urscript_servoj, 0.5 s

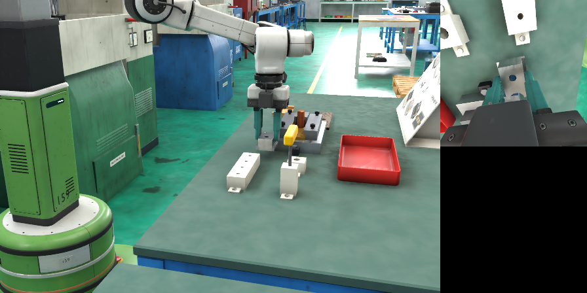R joints -41 72 92 115 -73 -96 16, 691 -117 57, 0 0 -100, -100 -2 0, 35. Torso joints 392. Base. Camera 911 -1238 398, -28 91 -31, 96 29 -1
servoj([-0.7217, 1.2622, 1.6021, 2.0001, -1.2762, -1.6714, 0.2839])
rq_move(160)
set_torso([0.392])
set_base([0.000, 0.000, 0.0000])

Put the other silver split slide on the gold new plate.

servoj([-0.7135, 1.2900, 1.5540, 2.0145, -1.3236, -1.7049, 0.2696])
rq_move(255)
set_base([0.000, 0.000, -0.0001])
